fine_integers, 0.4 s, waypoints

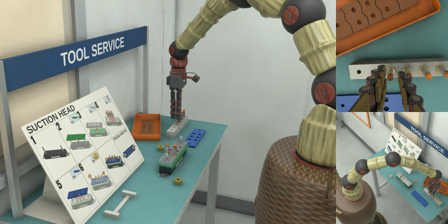R 641 -337 80, -1 1 -100, 12 -99 -1, 21. Base. Camera 45 985 605, 41 -85 -34, -90 -44 3
64110,-33743,8012,-31270,-1807,170,2064,0,0,0

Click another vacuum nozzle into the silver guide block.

64021,-33564,6612,-31370,-1839,89,2064,68,-72,-2
